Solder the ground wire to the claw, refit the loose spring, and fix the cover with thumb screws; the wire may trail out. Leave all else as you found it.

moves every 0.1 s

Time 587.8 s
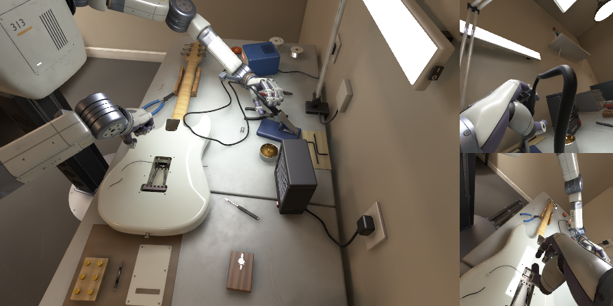C552 R436639369500600500508500600004t517533607i518561608m506543575r490540566l479539560e376592291 L530647410519535408459588525046t515484624i521423625m504423625r487422622l472420609e456612498

R498508499 L499498506
R495520499 L497494515
R496534498 L495491524
R501543499 L493489527e495487527
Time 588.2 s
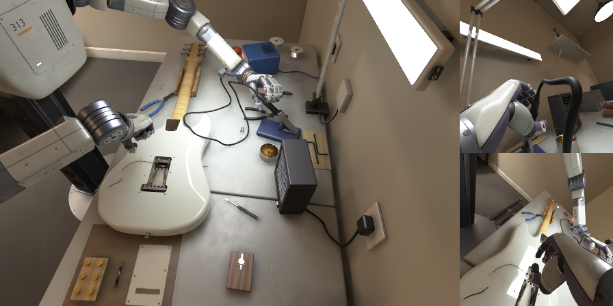C552 R435645368500600500508500600004t517533607i518561608m506543575r490540566l479539560e375595291 L529645415519535408459588525046t515484624i521423625m504423625r487422622l472420609e455611503

R504543499e502515504 L493489529
R504538499 L494489529
R503529499 L495489528
R501525500 L494490526
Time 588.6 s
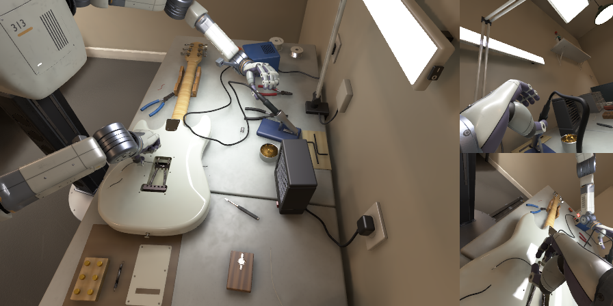C552 R436660368500600500508500600004t517533607i518561608m506543575r490540566l479539560e376600292 L527641426519535408459588525046t515484624i521423625m504423625r487422622l472420609e452606513

R500517500 L495493519
hold
hold
hold
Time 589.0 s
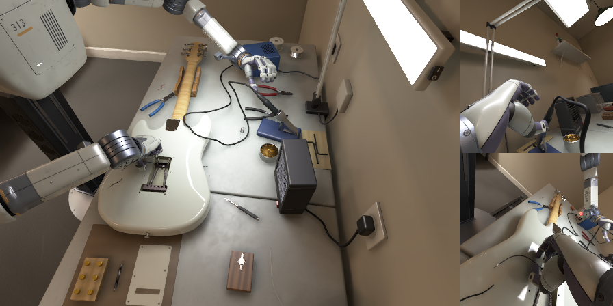C552 R436664368500600500508500600004t517533607i518561608m506543575r490540566l479539560e376602293 L526639430519535408459588525046t515484624i521423625m504423625r487422622l472420609e451604517

hold
R500500500
hold
R500501500
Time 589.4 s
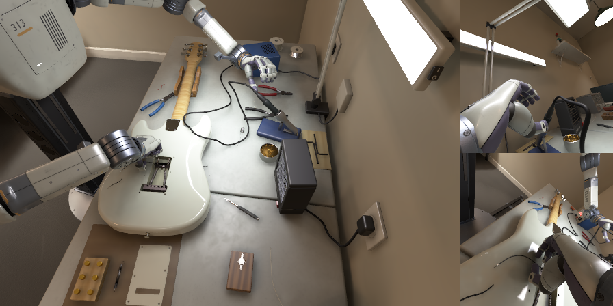C552 R436664368500600500508500600004t517533607i518561608m506543575r490540566l479539560e376602293 L526639430519535408459588525046t515484624i521423625m504423625r487422622l472420609e451604517

hold
R500501500
hold
hold
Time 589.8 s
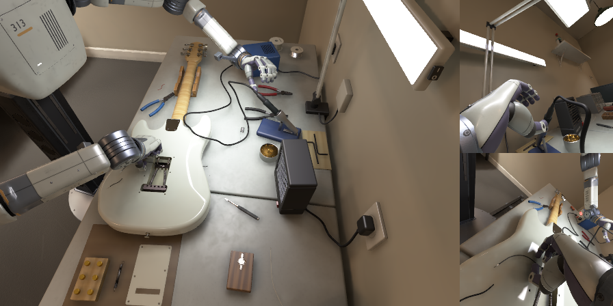C552 R436664368500600500508500600004t517533607i518561608m506543575r490540566l479539560e376602293 L526639430519535408459588525046t515484624i521423625m504423625r487422622l472420609e451604517

Rt500502500i500497500
Rt500505500i500494500
hold
Ri501494500
